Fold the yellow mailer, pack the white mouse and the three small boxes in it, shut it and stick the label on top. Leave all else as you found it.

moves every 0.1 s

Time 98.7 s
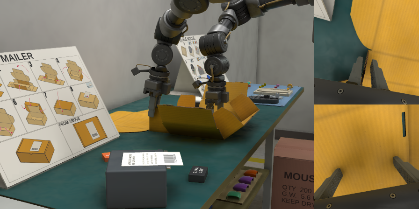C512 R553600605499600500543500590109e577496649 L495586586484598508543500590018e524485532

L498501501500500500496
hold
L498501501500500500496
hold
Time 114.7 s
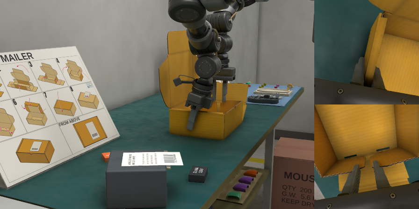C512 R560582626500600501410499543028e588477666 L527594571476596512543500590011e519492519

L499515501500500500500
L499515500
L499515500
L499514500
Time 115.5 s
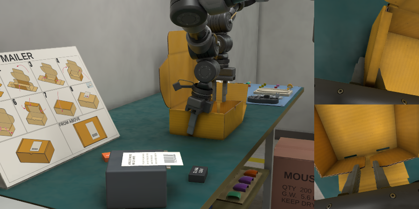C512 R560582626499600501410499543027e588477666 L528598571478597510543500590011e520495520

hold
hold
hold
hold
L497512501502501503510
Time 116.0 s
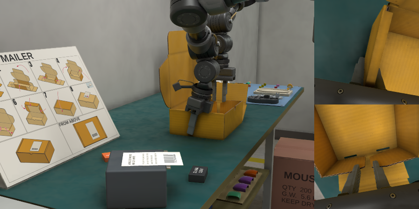C512 R560582626499600501410499543027e588477666 L528598571478597510543500590011e520495520

L497512501502501503507
L497512501501500503500
hold
hold
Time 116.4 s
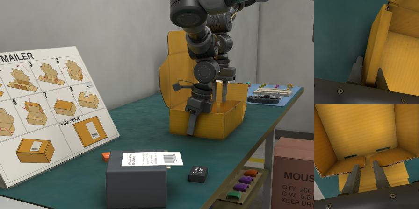C512 R560582626499600501410499543027e588477666 L528598571479597510543500590018e520495520

L497511501
L497509501
L497505501
L497502501
L497500501e500497502
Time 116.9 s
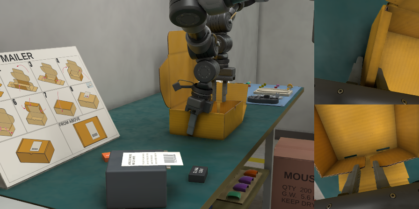C512 R560582626500600500410500543027e588477666 L528598571478597510543500590018e520495519

L497499501
L498499501
hold
L499500501
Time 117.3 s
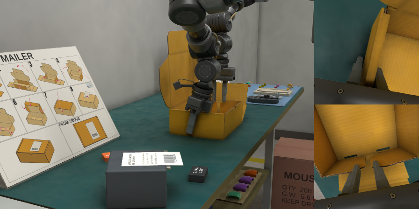C512 R560582626500600500410500543027e588477666 L527597571476596511543500590018e520494520

hold
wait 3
L501502500
hold
hold
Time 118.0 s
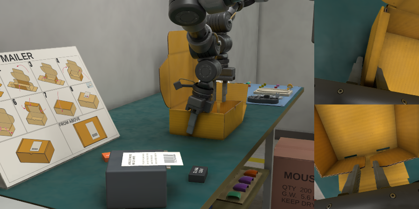C512 R560582626500600500410500543027e588477666 L528597571476596511543500590018e520494520

hold
R501505500499500500486 L499502500500500500490
R501501500
R505491500499501500500
R508477500499503500500
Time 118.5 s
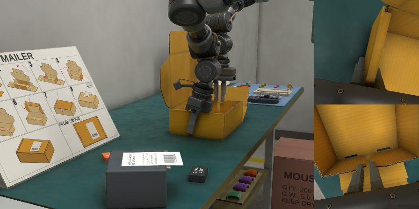C512 R560581626500600500410500544013e588477667 L528597571477597511543500590011e520494520

R509471503497510501500 L499501500
R508474507495518502500
R505480513492526503500 L500501500500500501496
R503484516490531503500 L500501500500500501504
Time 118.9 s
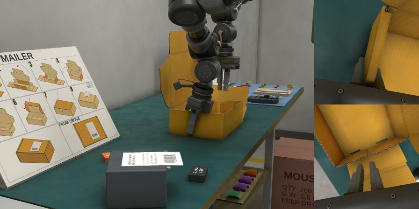C512 R563571628497600494422501562013e597471675 L527597571477597511543500590011e520494520

R503487518489534503500
R503488518489535503500
R502487518489535503500
R501487518490534503500e540501520
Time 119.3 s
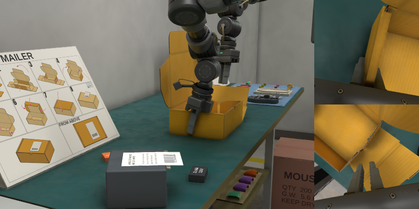C512 R564565635487598483458510590013e613472686 L527597571477597511543500590010e520494520

R501487518490534504500e539500517
R502487519490534504500
R502487520489534504500
R504490523488533504500
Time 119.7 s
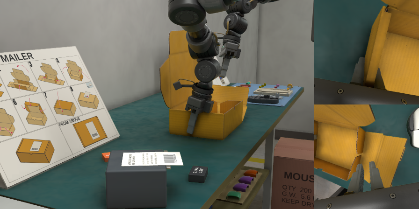C512 R565560643472594479503523597013e630472692 L528597571477597511543500590011e520493520

R509494531486527504500
R515501539484519505500
R520508545484508506500
R522516546484500507500
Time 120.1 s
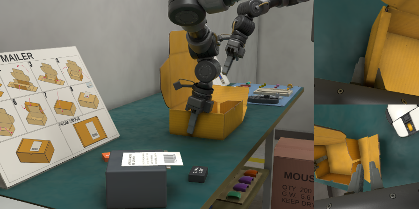C512 R570560657460586469527543586013e653477696 L528597571477597511543500590011e520493520

R518527537484496508500 L499501501
R514538526484495508500
R508543513486496507500
R503541504489497506500
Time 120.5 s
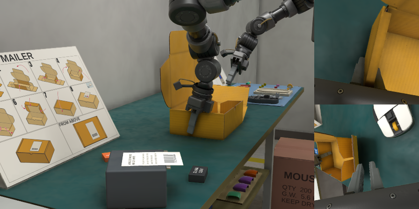C512 R576573669454573450517563576013e660485696 L528597571477597511543500590011e520493520

R501527499493498504500
R500511499
hold
hold
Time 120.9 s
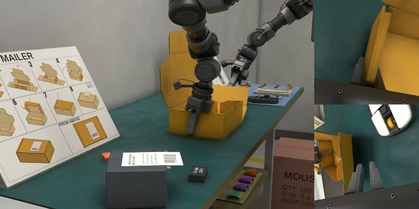C512 R576580669452568444513568572013e658489695 L527597571477597511543500590011e520493520

hold
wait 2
R499500500
hold
hold
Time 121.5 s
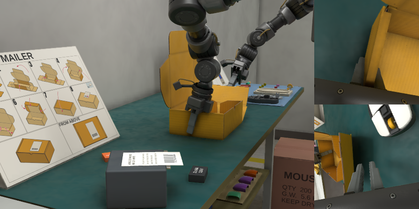C512 R576580669452568444513568572013e658489695 L527597571477597511543500590010e520493520

hold
R498498499500500500531
R495497495e496498501
R489500483e489500501
R484505469
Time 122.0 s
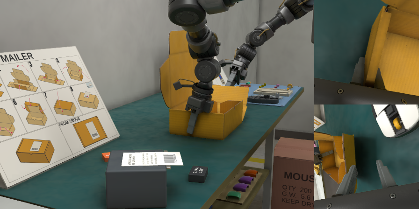C512 R573580665452568444513568572044e656489696 L528597571477597511543500590011e520494520

R481502461
R480496459
R481488460
R482484462
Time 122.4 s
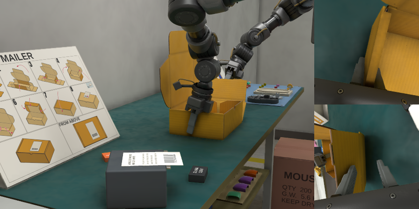C512 R566577649452568444514568572044e650491695 L527597571477597511543500590010e520494520

R482483463
R482486463
R482493463501500499500e475502496
R483501465502501499500e470504494
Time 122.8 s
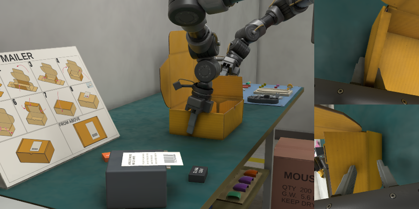C512 R559573634453569445514567573044e642491694 L527597571477597511543500590010e520494520

R485510468504501498500
R487516474507502496500
R491516482512504494500
R494514489516505493500
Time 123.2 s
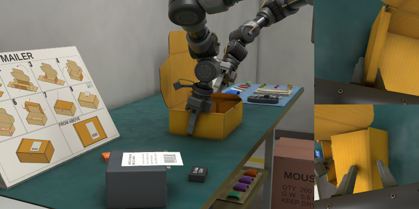C512 R554578626455578456521557579044e630493691 L527597571477597511543501590011e520494520

R496513494517505492500
R497513496518505491500
R498515499518505491500
R498516500518505491500
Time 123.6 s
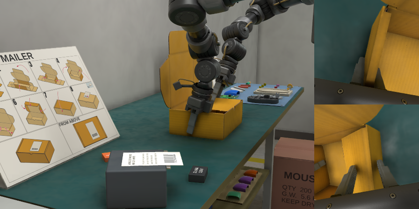C512 R553583624462590479532534588044e615492685 L527597571477597511543500590011e520494520

R498519501518506491500
R498521501518506491500
R498522501517505492500e452502462
R499521501515504493500
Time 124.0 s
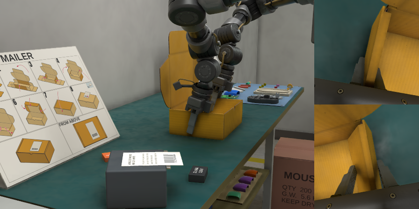C512 R553591624471596502540510591044e597492673 L527597571477597511543500590011e520494520

R500517502511503494500
R501511502507502496500
R500505502504501498500
hold
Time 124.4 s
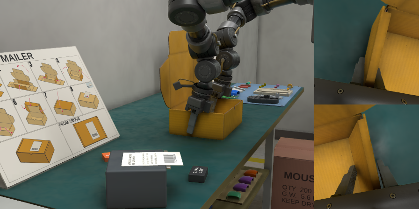C512 R553594624476596511543500590044e589493665 L527597571477597511543500590011e520494520

hold
hold
R503501507502500499460
R506500513504500498460
R506500512504501498460
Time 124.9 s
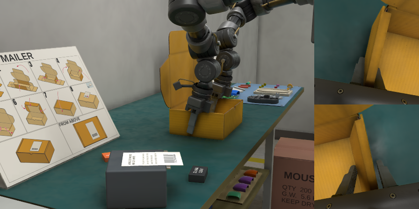C512 R554595626477596513543498590035e588493665 L528597571477597511543500590011e520494520

R503499506503501499464
R502501505501501500500
R501502503500500500500
R501502502499500501500
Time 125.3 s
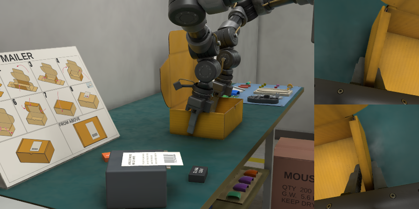C512 R554594627476596511543501590020e591493667 L528597572477597512543499590011e520494520

R501502501497500501500
R501501500496500502500
R500500499496500502500
hold
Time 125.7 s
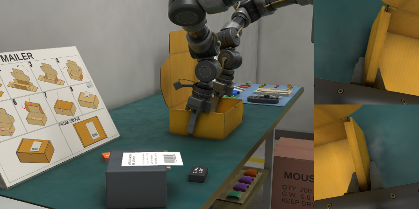C512 R554595627473596506543507590013e595494671 L528597571477597511543500590011e520494520

R499499499500500500500
R499500499502500499500
R500500500504500498500
R501500500504500498500
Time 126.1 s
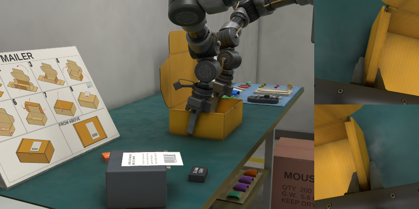C512 R554595627474596507543505590013e593494669 L528597571477597511543500590010e520494520

hold
R500500500
hold
hold
hold
